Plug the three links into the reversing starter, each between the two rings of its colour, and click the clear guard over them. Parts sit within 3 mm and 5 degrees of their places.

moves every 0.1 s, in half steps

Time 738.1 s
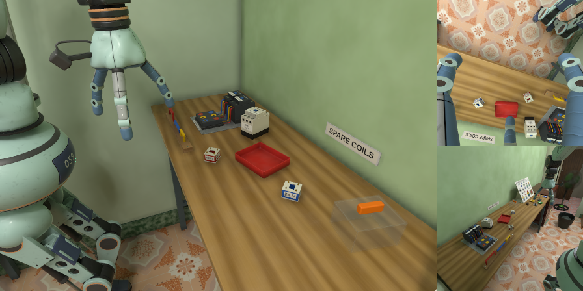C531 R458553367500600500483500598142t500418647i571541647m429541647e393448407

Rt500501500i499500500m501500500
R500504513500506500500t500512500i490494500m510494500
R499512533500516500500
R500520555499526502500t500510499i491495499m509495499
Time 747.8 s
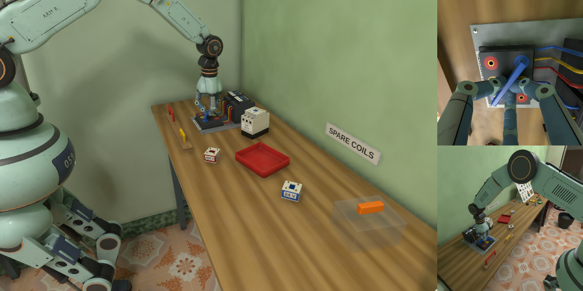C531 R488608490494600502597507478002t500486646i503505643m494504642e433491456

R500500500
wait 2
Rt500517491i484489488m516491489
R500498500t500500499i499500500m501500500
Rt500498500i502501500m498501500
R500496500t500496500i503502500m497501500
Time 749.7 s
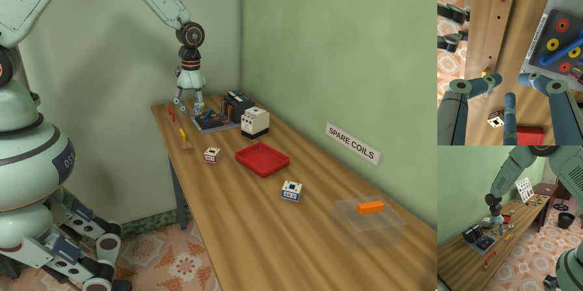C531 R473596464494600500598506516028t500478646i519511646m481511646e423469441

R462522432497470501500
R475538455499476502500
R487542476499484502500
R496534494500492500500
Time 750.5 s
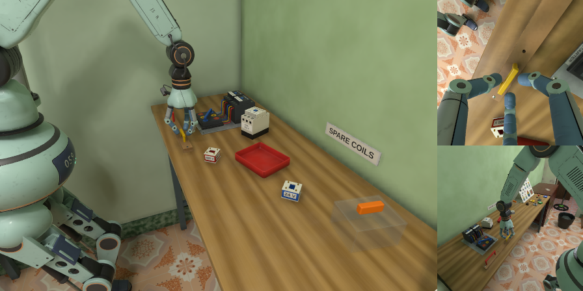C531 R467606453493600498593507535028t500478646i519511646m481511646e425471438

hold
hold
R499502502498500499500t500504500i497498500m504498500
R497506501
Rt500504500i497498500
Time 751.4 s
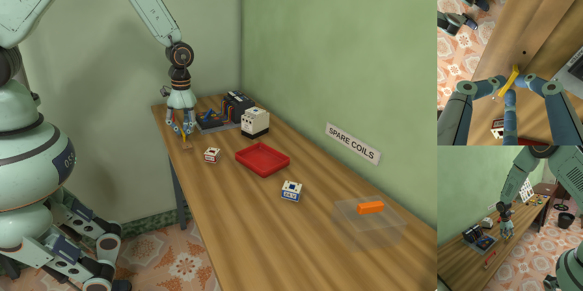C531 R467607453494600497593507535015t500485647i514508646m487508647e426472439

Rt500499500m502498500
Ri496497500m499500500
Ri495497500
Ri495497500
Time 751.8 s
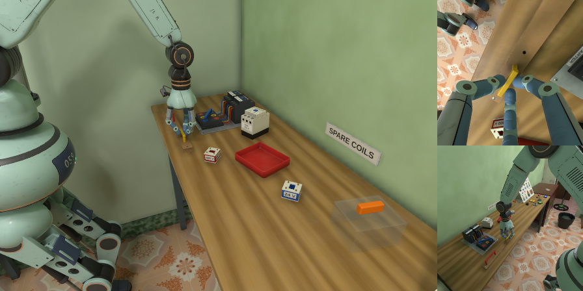C531 R467607453494600497593507535013t500483647i510506647m487508647e426472439

Rt500508497i493495495m510494495
Rt500516493i485490489m519489489
R500498500t500521489i480487483m524486484
R500490500t500519489m519488486
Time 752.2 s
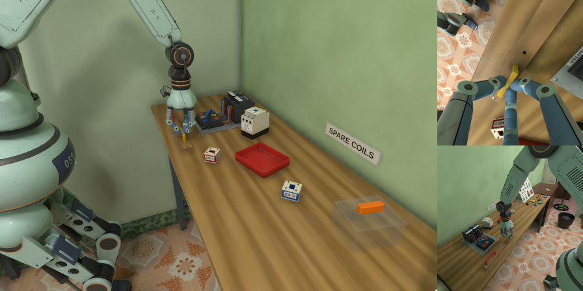C531 R467607453494600497593507535004t500486646i506505645m494505644e425472439

R500478500i481487485m518487486
R500466500
R501456503500496500500m518487486
R506448512500482500500
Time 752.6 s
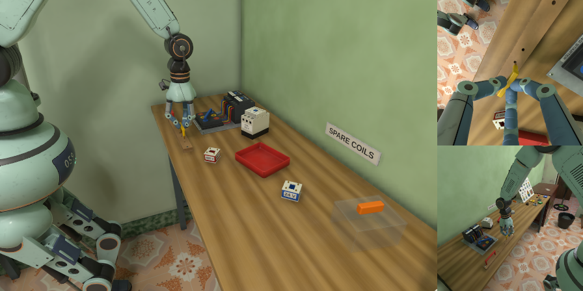C531 R467600454494600497593507536004t500486646i505505645m494506644e422467438

R513446524499464502500
R520460541499448502500
R525478554500438500500
R529490559500432500500
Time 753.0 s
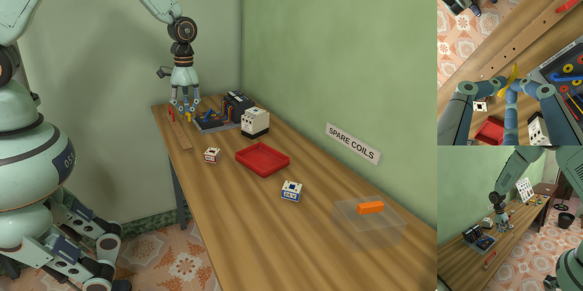C531 R471591462495600495574507567004t500486646i505505645m494506644e419466441

R529496559500432500500
R530500561500432500500
R530500561500432500500
R530500561502432501500
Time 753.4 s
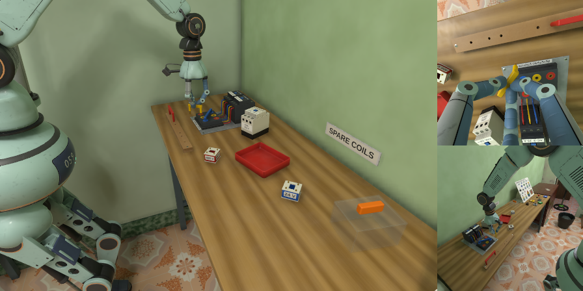C531 R478591475498600492530508595004t500486646i505505645m494506644e422471448

R528502560502432501500
R529504559501432498500
R527506555501436498500
R519510543501450498500
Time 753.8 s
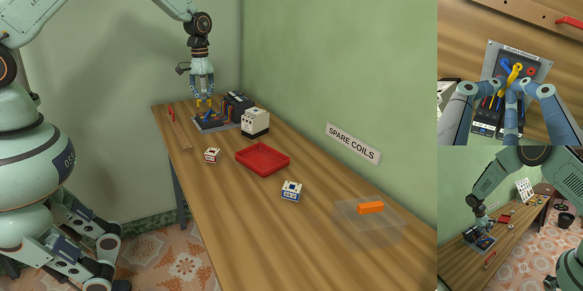C531 R485591488501600493480507598004t500486646i505505645m494506644e424478454

R512516526500468500500
R507516512500484500500
R503512504
R500506500503500499500
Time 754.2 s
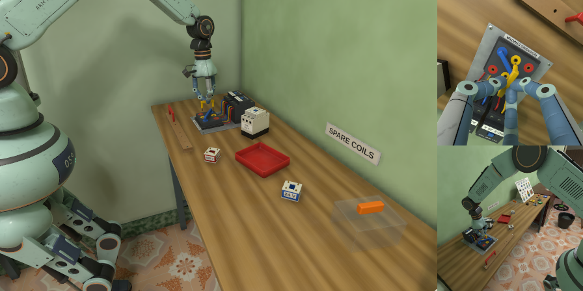C531 R486594491502600493465508593004t500486646i505505645m494506644e426481457

hold
hold
R498512499503500495500
R498522499505500489500
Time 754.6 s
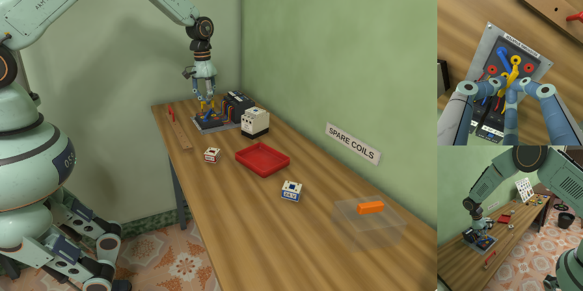C531 R486596491504600495465507593004t500486646i505505645m494506644e426481456

R498524499
R498522499
R500518500
R500512500
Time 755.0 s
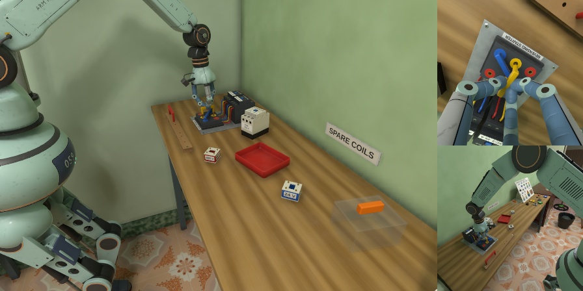C531 R486601491507600496465506594004t500486646i505505645m494506644e426482457

R500508500
R500508500
hold
hold
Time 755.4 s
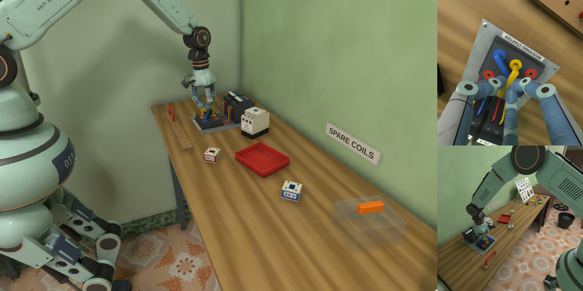C531 R486602491507600496465506594004t500486646i505505645m494506644e427483457

hold
R498506499t500526484i473482475m526482476
R500514500t500528481i470480470m529481472
R500520500t500529481
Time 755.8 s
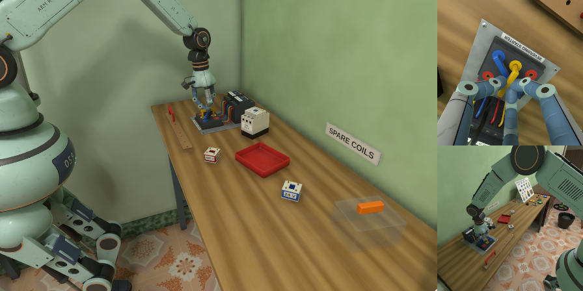C531 R486604491507600496465506594003t500487646i505505645m495506644e427483457

R500524500m529481471
R500530500
R500538500m529480472
R500540500
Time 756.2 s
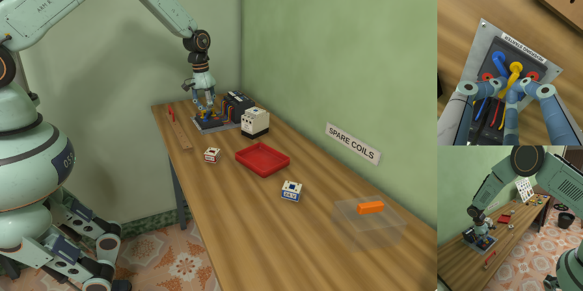C531 R486605491508600496465507594002t500488644i505506644m495506643e428484458

R499538502
R499528502
R500520500
R500510500
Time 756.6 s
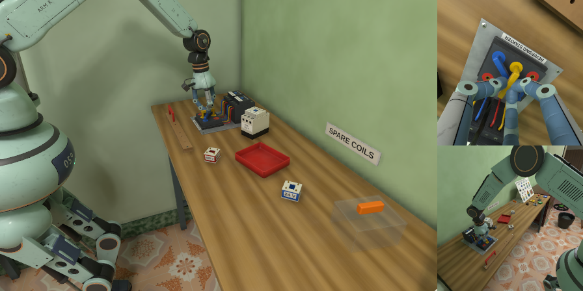C531 R486605491508600496465507594002t500488645i505506644m495506643e428484458

R500504500t500527482
R500504500
R500504500
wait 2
R500502500t500515492i483489487m516489488
Rt500499500i499500500m501500500
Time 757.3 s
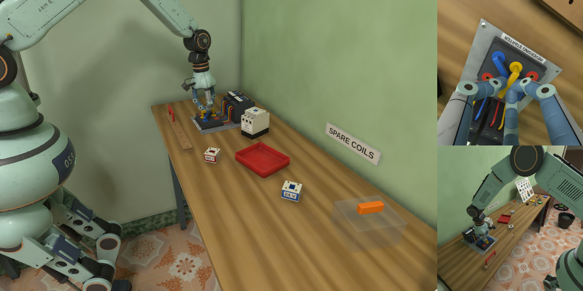C531 R486604491507600496465506594003t500487645i505506644m495506644e428484458

R500500500t500498500i502501500m498501500
R500500500t500496500i503501500m497502500
R500498500t500492500i509504500m491504500
R500494500t500490501i511504501m490503502
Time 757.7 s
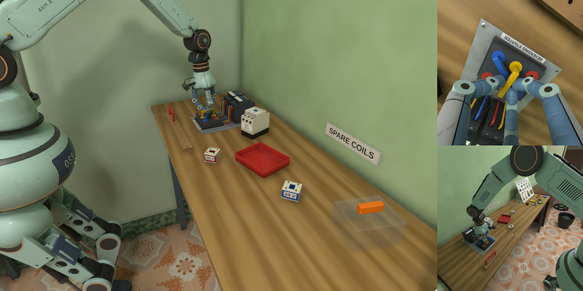C531 R486604491507600496465506594012t500482645i509508645m491509644e427484457

R500482500t500495501i511503501m490503502
R498472499500502500500t500500501
R493462501502514501500i503500501
R485458504502528501500i501500501
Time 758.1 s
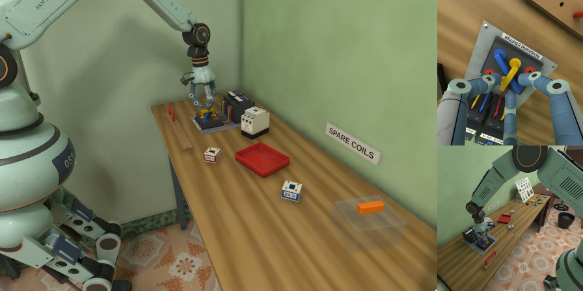C531 R486598491507600496469506595028t500478646i519511646m482511646e425480456

R471466506499546502500
R455482509500560504500
R448494510500564504500t500499500m499500500
R448498510501564503500
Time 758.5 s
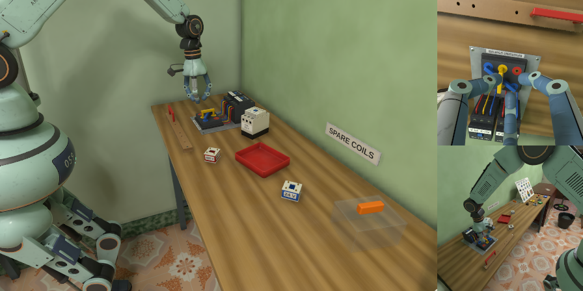C531 R477593493503600494510505599028t500478647i519511647m481512646e421475456

R446500510501566503500
R446500510500566504500
R448500510500566504500
R448502510501564503500
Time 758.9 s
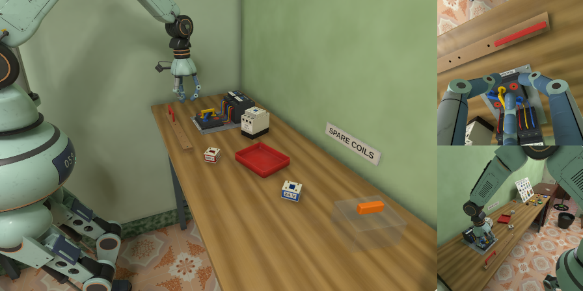C531 R465593495499600494556505583029t500477647i519511647m481512646e417472458

R449504509501564503500
R449508509501564503500
R454520507500558504500
R463530507501548503500
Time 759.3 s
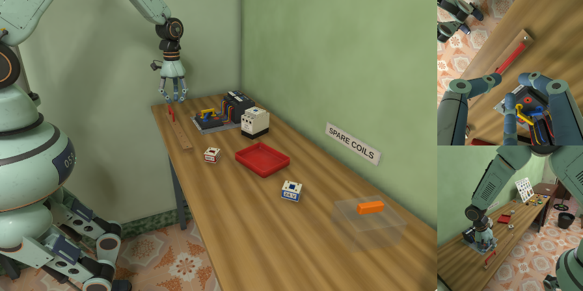C531 R454595497495600496587506548029t500477647i519511647m481512646e414470458

R479534506501532503500
R492532503502516501500
R500526500
R501516498500500500500
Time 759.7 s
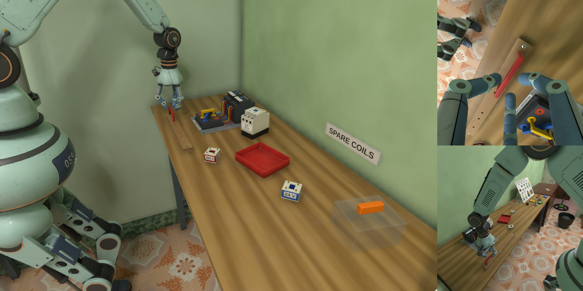C531 R451602498494600498594507534029t500477647i519511647m481512646e415473461

R500508500
hold
R500500500
hold
Rt500505500i495497500m503498500
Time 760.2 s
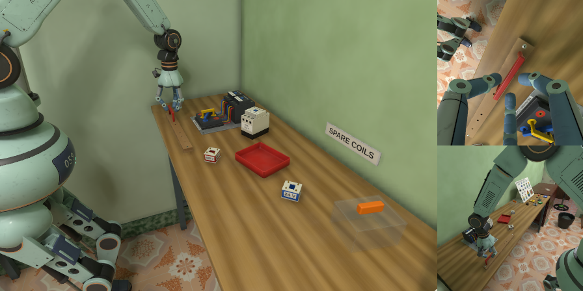C531 R451603498494600498594507534029t500477647i519511647m481512646e416473461

R497504501
R495506502500498500500t500505500i495497500m503498500
Rt500505500i495497500m504498500
Rt500505500i495497500m503498500
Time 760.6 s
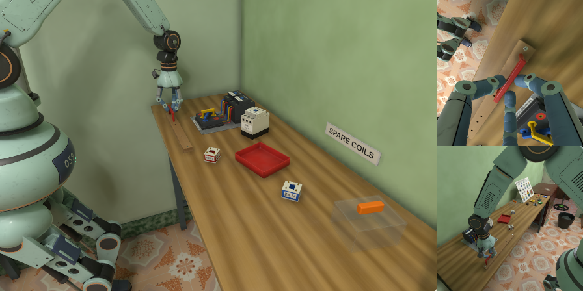C531 R451604498494600497593507535017t500484647i513508647m485509646e416474461

R500500500t500505500i495497500m504498500
Rt500499500i499499499m504498500
Rt500499499m504498500
Rm504497500
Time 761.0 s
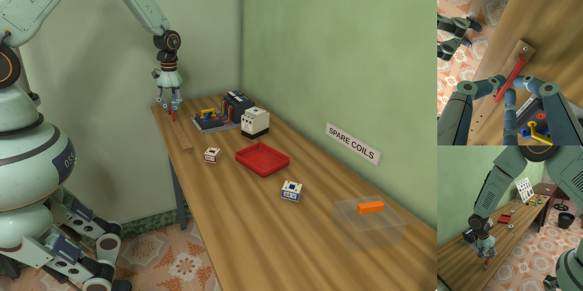C531 R451604498494600498593507535013t500484647i512507647m488507647e416474461

Rm504497500
Rm504497500
Rt500504499i496497498m504497498
Rt500511495i487492493m512492492
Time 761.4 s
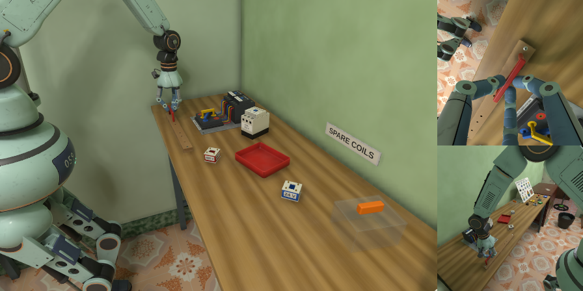C531 R451604498494600498593507535010t500484647i511506646m492506647e416474461

Rt500518491i479488486m519488485
R500498500t500519489i480488485m520487483
R500490500t500519490i482488487m519487485
R500478500i482488486m518487486
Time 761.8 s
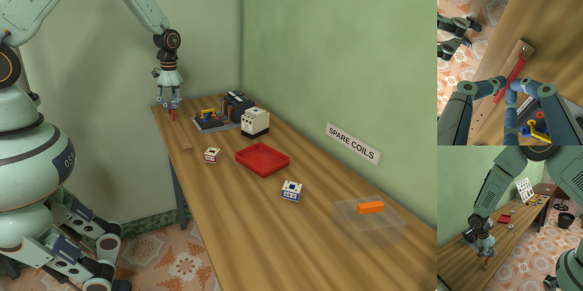C531 R451602498494600498593507535004t500486646i506505644m495505644e415473461

R498466499m518487485
R501456498500498500500
R510442498500492500500
R522434495499484502500
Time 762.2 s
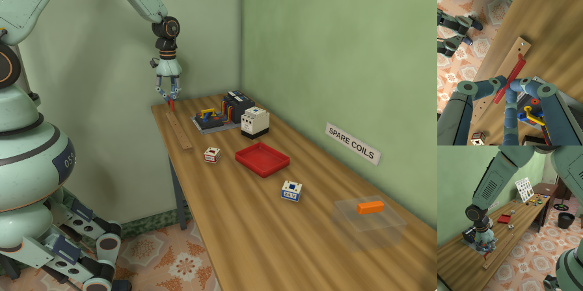C531 R452591498494600497592507539004t500486646i506505644m495505644e412468458

R544446492499476502500
R562464490500470500500
R572482488500468500500
R575494487500468500500
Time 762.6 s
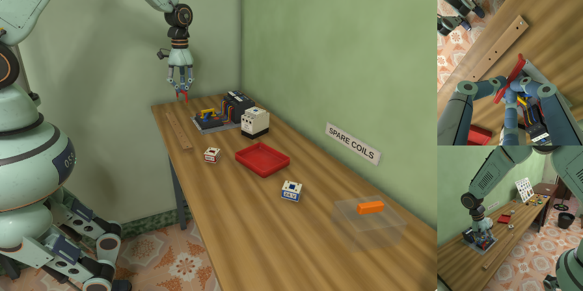C531 R466584496494600496581507559004t500486646i506505644m495505644e414468455

R578500487500470500500
R578502487499470497500
R573504487499468497500
R563506489500470500500
